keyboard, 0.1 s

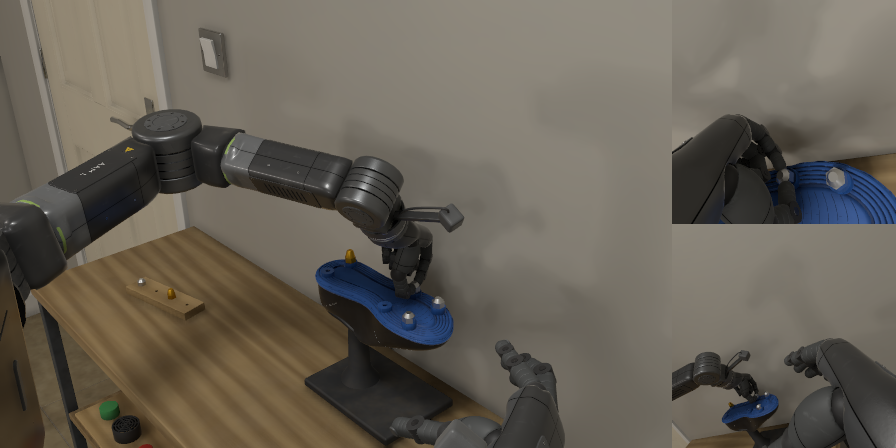R 82 429 560, -44 22 87, 84 -25 48, 96, tips 15 -12 123, 21 106 124, 4 106 125, -13 107 122, -28 104 102. L 79 581 991, -1 100 0, -45 -1 -89, 4, tips 18 -32 106, 19 -59 107, 6 -44 70, -10 -40 62, -21 -40 56. Base. Camera 785, -2 43 90, 100 6 0

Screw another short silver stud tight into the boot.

L> d1 e11 x4 ring 0 0 -1
